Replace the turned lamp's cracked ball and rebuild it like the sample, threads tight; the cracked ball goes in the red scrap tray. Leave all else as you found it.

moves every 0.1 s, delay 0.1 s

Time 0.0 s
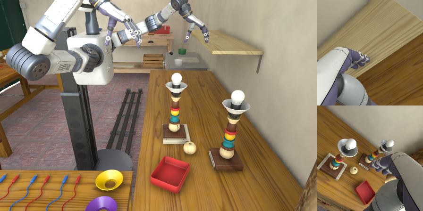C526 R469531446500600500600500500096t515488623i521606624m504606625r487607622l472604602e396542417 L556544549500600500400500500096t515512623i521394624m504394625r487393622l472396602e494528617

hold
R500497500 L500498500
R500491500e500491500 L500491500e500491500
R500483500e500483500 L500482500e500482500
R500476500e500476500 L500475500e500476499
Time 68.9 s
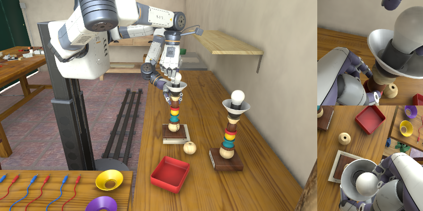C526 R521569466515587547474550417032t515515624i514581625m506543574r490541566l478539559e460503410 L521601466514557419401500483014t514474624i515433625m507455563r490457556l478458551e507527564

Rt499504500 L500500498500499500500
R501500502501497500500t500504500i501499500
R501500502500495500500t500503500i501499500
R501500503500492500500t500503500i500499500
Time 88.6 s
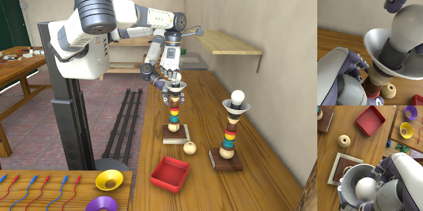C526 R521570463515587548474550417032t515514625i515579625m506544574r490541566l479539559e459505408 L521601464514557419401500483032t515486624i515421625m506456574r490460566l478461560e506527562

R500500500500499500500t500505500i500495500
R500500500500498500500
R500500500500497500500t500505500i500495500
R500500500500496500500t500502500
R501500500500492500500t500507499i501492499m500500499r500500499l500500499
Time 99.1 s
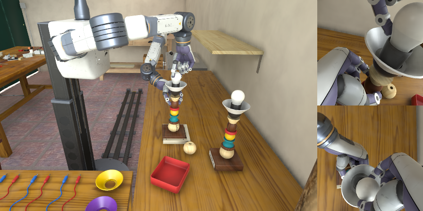C526 R522569464481587454534550580025t515519624i515573626m507545563r490542556l478541552e467519409 L522601465514557419402500483017t515476624i516432625m507455563r490458556l478459551e506527562

R494500500499438501500e504508502
R495500499499438500500e502504501
R496500497500437500500e500506498
R497500496500438500500e500506498
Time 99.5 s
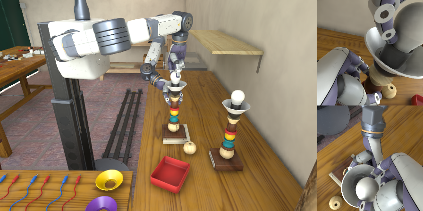C526 R521569464523586455461550577025t515519624i515573626m507545563r490542556l478541552e468522409 L521601465514557419401500483017t515476624i516432625m507455563r490457556l478459551e506527562

R497500495500438500500e499506497
R498499495499439500500e498503497
R499499495499441500500e497503496
R500499496500448500500e497503496
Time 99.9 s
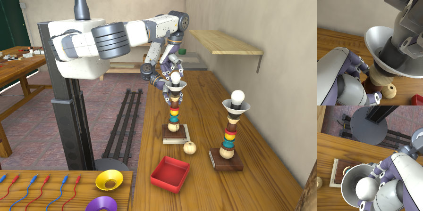C526 R521569463549586489416550519025t515519624i515573626m507545563r490542556l478541552e467524408 L521601465514557419401500483017t515476624i516432625m507455563r490457556l478459551e506527562

R501499497500459500500
R501498498500473500500
R501499499500486500500
R501499500500495500500
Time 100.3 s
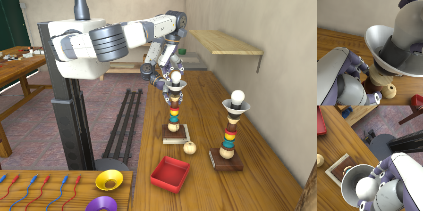C526 R521568463548587515417550475025t515519624i515573626m507545563r490542556l478541552e466525406 L521601465514557419401500483017t515476624i516432625m507455563r490457556l478459551e506527562

R500500501
hold
hold
R499494498 Lt502486497
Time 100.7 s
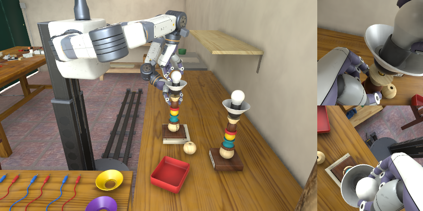C526 R521568463548587516418550473025t515519624i515573626m507545563r490542556l478541552e466525406 L521601465514557419402500483017t515476624i516432625m507455563r490457556l478459551e506527562

R498490497500501500500
R495491494500507500500
R492496491500514500500
R490499488500518500500
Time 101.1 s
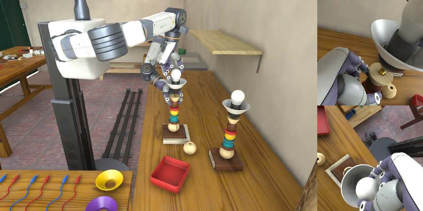C526 R520565462548587513416550479025t515519624i515573626m507545563r490542556l478541552e464524405 L521601465514557419401500483017t515476624i516432625m507455563r490457556l478459551e506527562

R489500486500519500500
R489500484500520500500e487498489
R489499485500520500500e486496489 L500499500
R489500485500520500500 L500492500
